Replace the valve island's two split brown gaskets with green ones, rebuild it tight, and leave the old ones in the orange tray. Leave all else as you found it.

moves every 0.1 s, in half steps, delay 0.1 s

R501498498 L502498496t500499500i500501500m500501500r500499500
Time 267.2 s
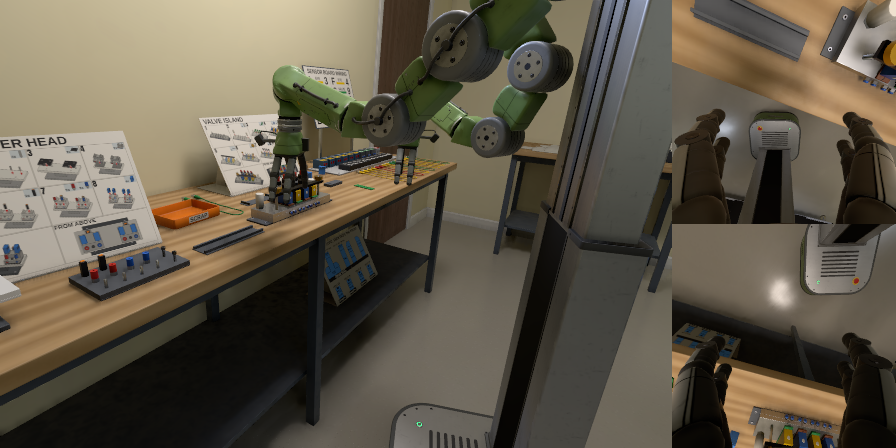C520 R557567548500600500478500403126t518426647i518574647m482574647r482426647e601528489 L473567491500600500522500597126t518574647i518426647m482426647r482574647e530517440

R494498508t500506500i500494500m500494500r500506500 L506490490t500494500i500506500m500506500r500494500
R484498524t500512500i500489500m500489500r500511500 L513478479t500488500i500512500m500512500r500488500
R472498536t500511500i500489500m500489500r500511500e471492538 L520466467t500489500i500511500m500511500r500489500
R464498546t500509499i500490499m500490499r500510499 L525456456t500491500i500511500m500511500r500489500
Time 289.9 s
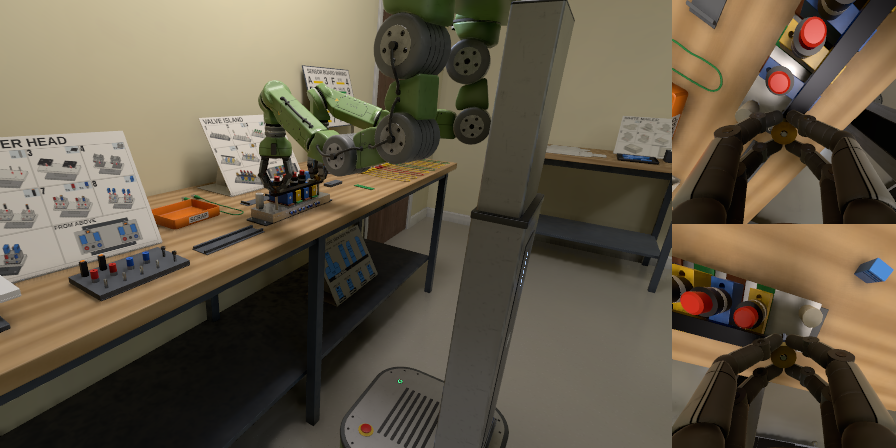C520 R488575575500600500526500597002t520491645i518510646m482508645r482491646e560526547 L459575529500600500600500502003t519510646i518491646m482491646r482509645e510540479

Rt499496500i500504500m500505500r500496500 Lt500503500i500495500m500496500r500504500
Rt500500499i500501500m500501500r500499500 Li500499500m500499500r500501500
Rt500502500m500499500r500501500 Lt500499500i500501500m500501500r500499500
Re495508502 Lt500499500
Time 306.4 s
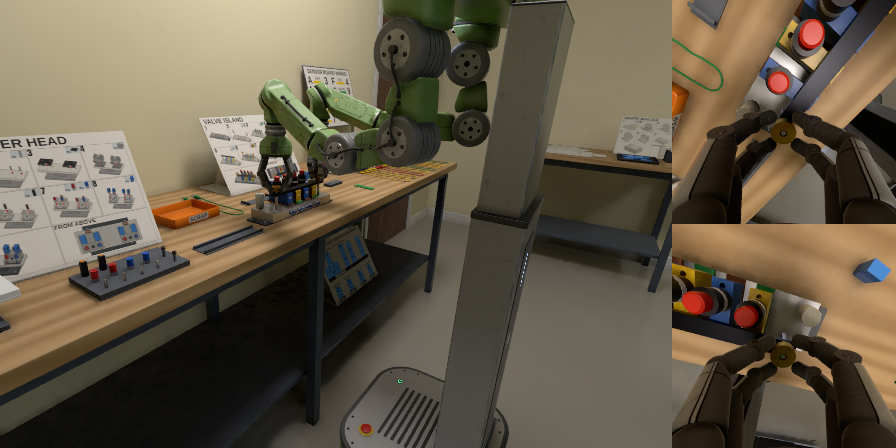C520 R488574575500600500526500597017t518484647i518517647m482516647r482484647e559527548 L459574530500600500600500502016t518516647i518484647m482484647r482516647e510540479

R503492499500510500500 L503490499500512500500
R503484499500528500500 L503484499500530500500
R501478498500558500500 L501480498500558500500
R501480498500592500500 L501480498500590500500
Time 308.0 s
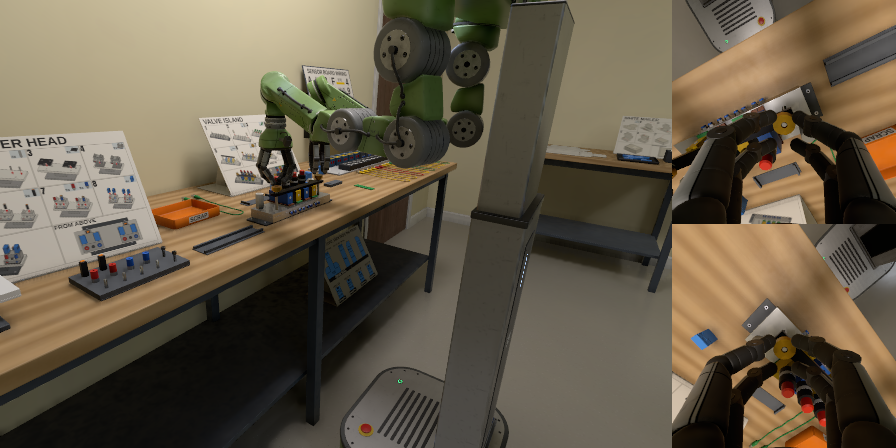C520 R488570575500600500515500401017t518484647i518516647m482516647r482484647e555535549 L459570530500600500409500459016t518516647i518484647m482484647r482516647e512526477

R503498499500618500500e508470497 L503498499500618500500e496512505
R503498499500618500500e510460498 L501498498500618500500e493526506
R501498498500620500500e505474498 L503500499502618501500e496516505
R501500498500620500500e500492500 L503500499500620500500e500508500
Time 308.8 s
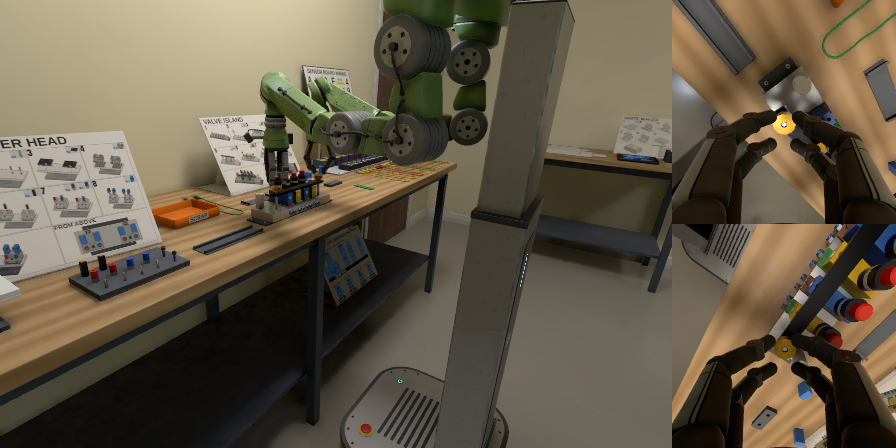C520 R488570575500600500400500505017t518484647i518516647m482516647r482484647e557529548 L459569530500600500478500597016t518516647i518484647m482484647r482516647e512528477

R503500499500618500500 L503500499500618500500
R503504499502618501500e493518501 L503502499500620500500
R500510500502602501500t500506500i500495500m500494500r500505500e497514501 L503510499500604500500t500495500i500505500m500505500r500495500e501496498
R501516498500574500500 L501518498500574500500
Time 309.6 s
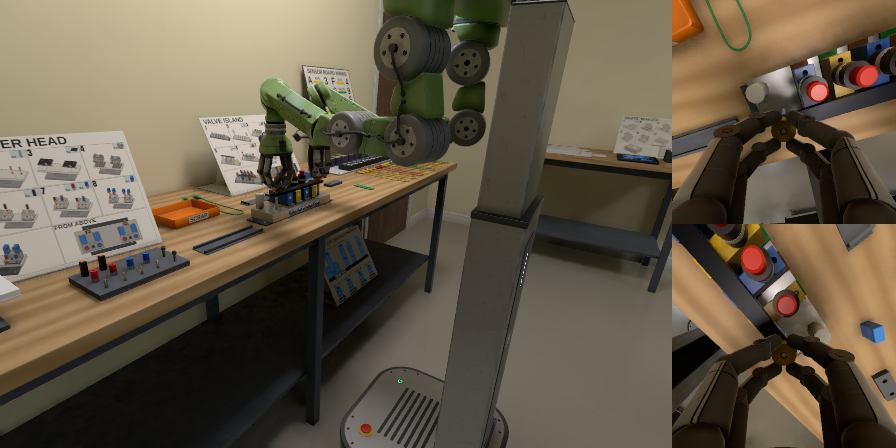C520 R488574575500600500464500593003t519492647i518510647m482509647r482490647e557535548 L459574530500600500580500560003t519509647i518490647m482490647r482510647e513527477

R502504501500486500500t500502499m500497499 L503502499500486500500t500498499i500503499m500504499r500496499
R502502501500460500500t500507497i500491497m500490496r500508497 L503502499500460500500t500493496i500510495m500510495r500490495
R504502500500430500500t500512495i500485493m500484493r500514493 L503502499500430500500t500488495i500517492m500517492r500483492
R503500499500404500500t499514494i500482491m500482491r500518491 L503498499500404500500t499487494i500518491m500518491r500483491
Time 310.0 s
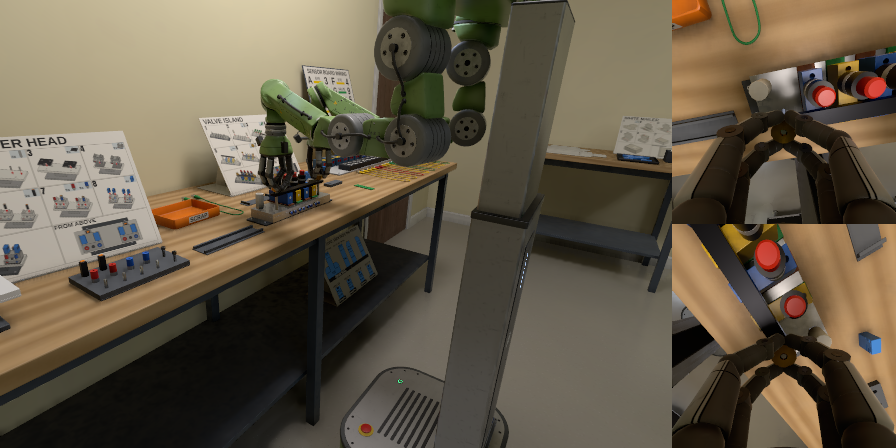C520 R488574575500600500446500584000t519495647i518508647m482505647r482492647e557535548 L459575530500600500566500575000t519506646i518493646m482493646r482506646e513529477

R503498499500390500500i500482491r500518491 L503496499500390500500i500516493r500484492
R503498499500384500500 L503496499500384500500
R504496500500384500500 L503496499500384500500e495512507
R504496500500384500500e502484501 L503496499500384500500e496502505
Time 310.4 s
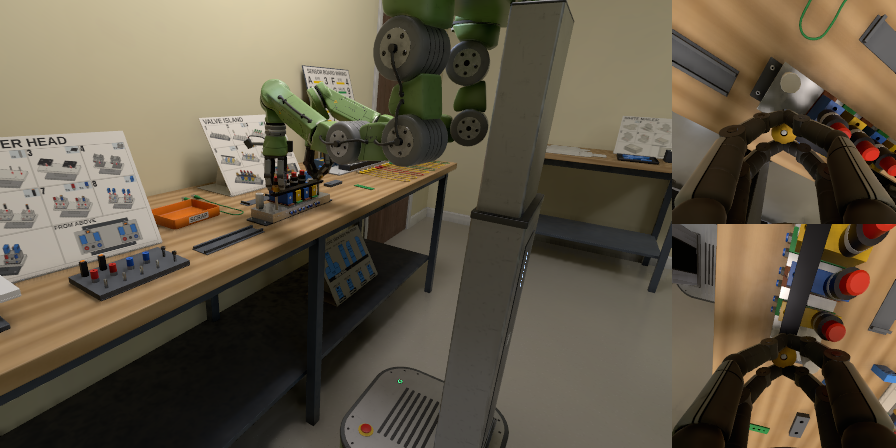C520 R488575575500600500402500519000t520499645i518507647m482502645r482494646e558531548 L459575529500600500491500600000t519504646i518495646m482495646r482505646e512533477

R503496499500384500500e499498502 L503496499500384500500e497496503
R505496498500384500500 L503494499500384500500
R504494500500384500500 L503494499500384500500
R504494500500384500500e499492502 L503494499500384500500
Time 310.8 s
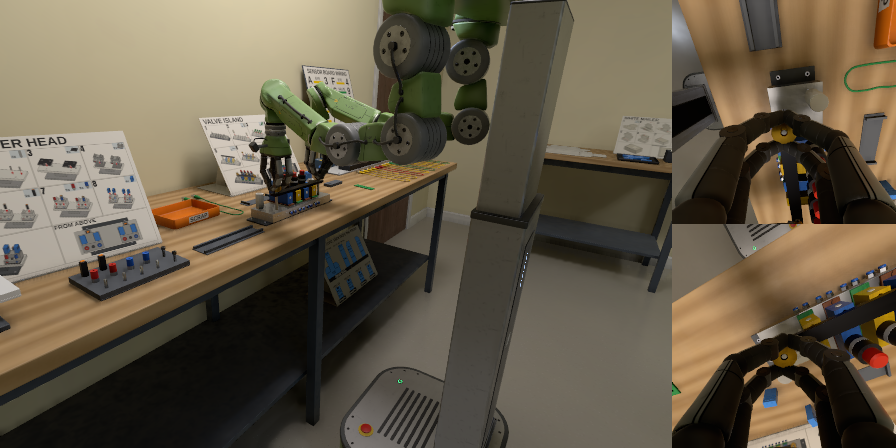C520 R488574575500600500422500438000t520500645i518508647m482502646r482494646e559529548 L459574529500600500419500558000t519504646i518495646m482495646r482505646e512534477

R504494500500384500500 L503494499500384500500
R504494500500384500500 L503492499500384500500
R504494500500384500500 L503492499498384499500
R504494500499384502500e495508502 L503494499500384500500e501470498
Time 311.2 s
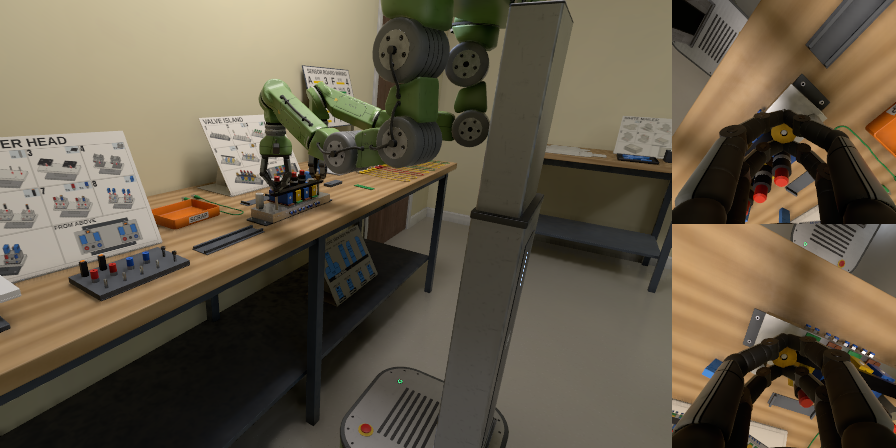C520 R488574575501600500497500400000t520500645i518507647m482502645r482494646e559526547 L459574530500600500403500476000t519504646i518495646m482495646r482505646e511539478

R504494500499384502500e494520504 L503494499500384500500
R504496500502384501500 L503494499499382502500
R504498500502384501500 L503494499500384500500
R504498500500384500500 L503494499500384500500
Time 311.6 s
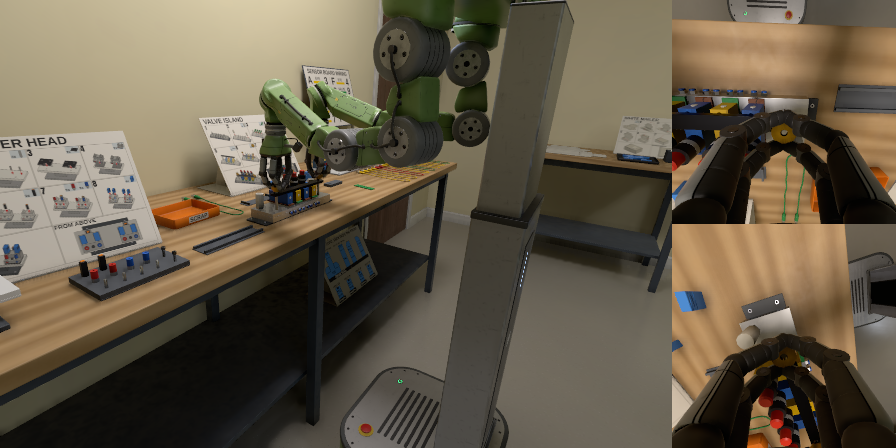C520 R488574575500600500566500425000t520500645i518507647m482502645r482494646e559527547 L459574530500600500446500416000t519504646i518495646m482495646r482505646e511537479

R504498500500384500500e492510503 L503494499500384500500e502474496
R503498499500384500500e492520503 L504498500500384500500
R502498501500384500500 L504498500500384500500
R502498501500384500500 L503500499500384500500
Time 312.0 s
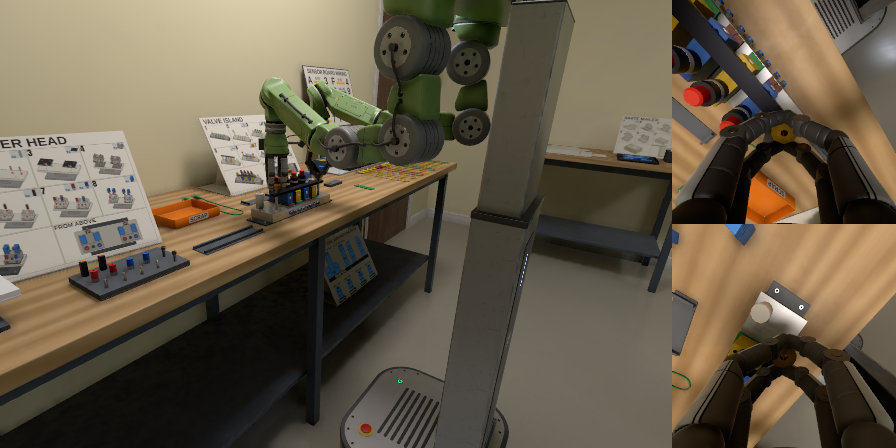C520 R488574575500600500599500512000t520500645i518507647m482501645r482494646e559527548 L459574529500600500539500408000t519504645i518495646m482495646r482505646e511536478

R503496499499384502500 L503498499500384500500
R504498500499384502500e497514503 L503498499500384500500e504476495
R503498499500396500500 L503498499500396500500
R503498499500416500500e495514502 L503500499500416500500e503490499
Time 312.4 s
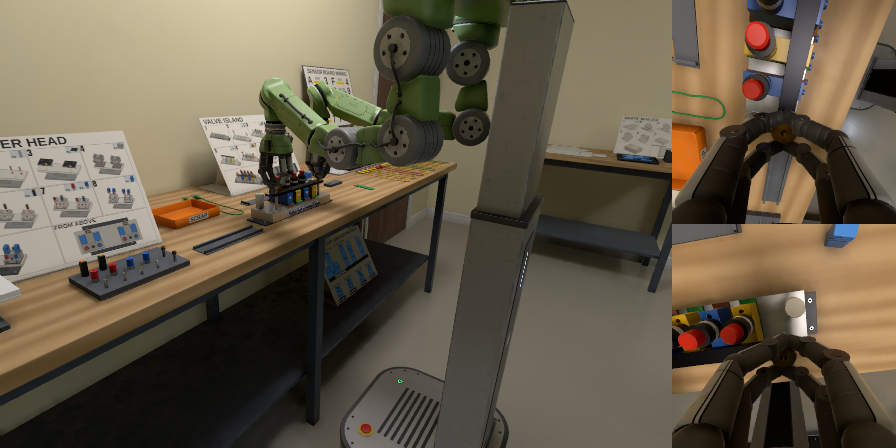C520 R489574575500600500556500583000t520500645i518507647m482501645r482494646e559526548 L459573530501600500595499469000t519504645i518495646m482495646r482505646e511536479

R503496499500446500500 L503498499500446500500
R501494498500476500500 L503494499499476502500
R503490499t498506496i500486493m500489494r500513493 L503490499
R503486499t498504498i500488495m500491496r500511495 L503486499
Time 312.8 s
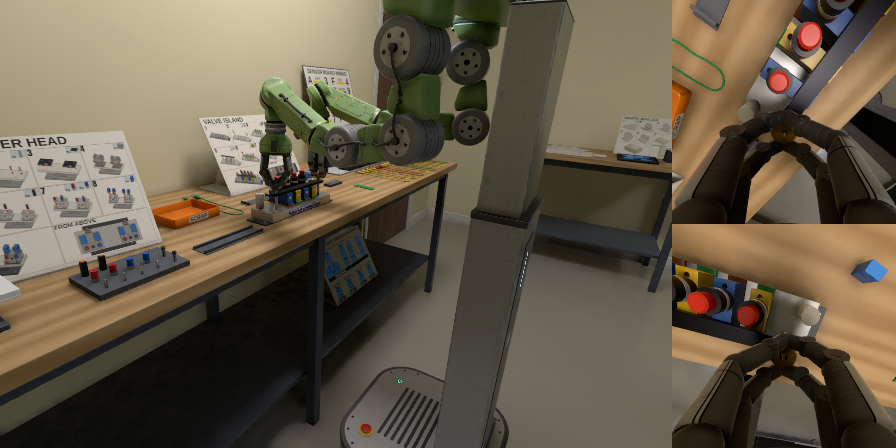C520 R488573575501600500525500597000t520500645i518507647m482501645r482494646e559527548 L459573530500600499600500502000t519504645i518495646m482495646r482505646e511535478

R503484499 L503482499
R501482498i500488494 L503482499
R503484499t498506497i500487494m500490495r500512494 L503484499
Rt498507496i500486493m500488494r500514493
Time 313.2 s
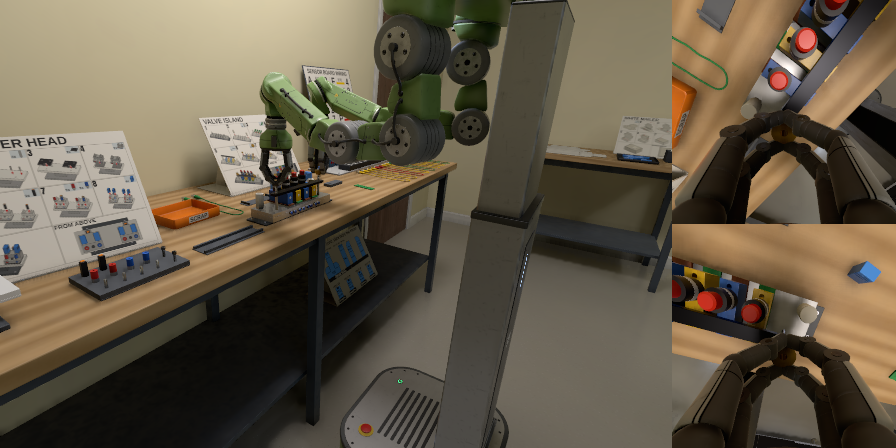C520 R488570575500600500526500597000t520499646i518507647m482502646r482494646e558526548 L459570530500600499600500501000t519504645i518495646m482495646r482505646e511533478

R503498499t498508495i500484492m500487493r500516492
Rt498508495m500486492
hold
R503492497500508500500 L501494498500510500500
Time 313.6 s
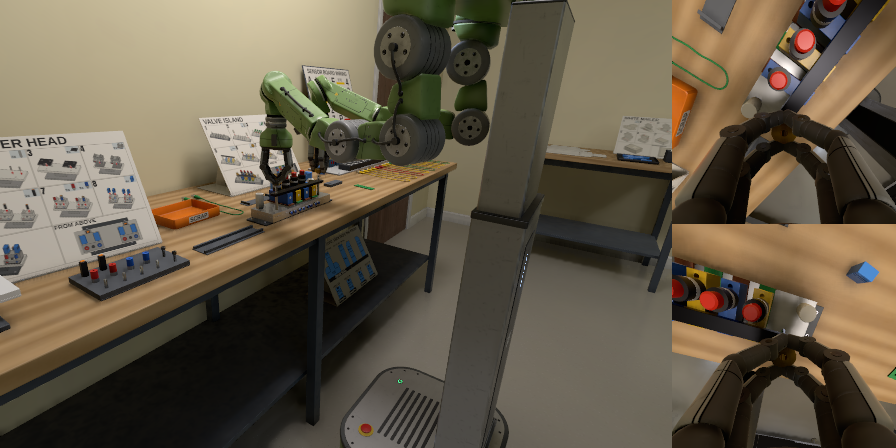C520 R489569575501600500526500597000t520499645i518507646m482501645r482494646e558525548 L459569530500600499600500501000t519504645i518495646m482495646r482505646e511532479

R506482496500526500500i500484492 L503486497500528500500
R512480492500542500500e503510499 L509482495502554501500
R519488486500556500500 L515480491502580501500
R525498482500562500500 L521484485500596500500
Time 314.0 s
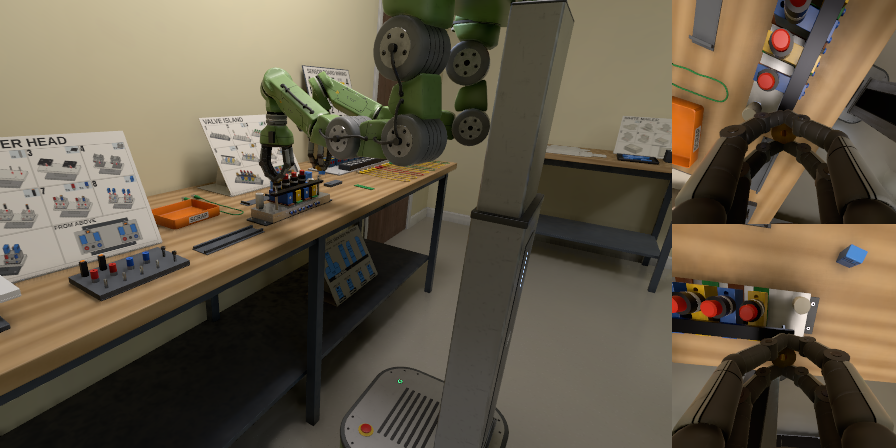C520 R490567574500600500547500588000t520499645i518507646m482501645r482494646e559525548 L460567529500600500596500473000t519504645i518495646m482495646r482505646e512530478

R531508478500564500500 L529490482500604500500e521484481
R536518476500564500500e514514493 L534500480500608500500e523504481
R539526473500564500500 L538508477498610499500
R540534471500572500500 L540514477498610499500
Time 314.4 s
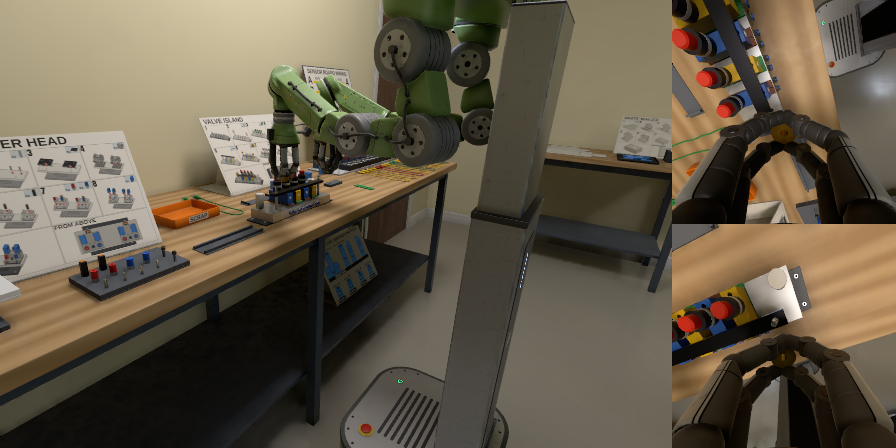C520 R496569569500600500583500556000t520499645i518507646m482501645r482494646e564530545 L466566525500600501549501413000t519504645i518495646m482495646r482505646e517528473

R545546469500584500500 L540518476500610500500
R545556469501594498500e547544480 L538524477500610500500
R539566473499598497500e546534482 L533528479498608499500
R527566481498590499500e533538488 L528532484498608499500
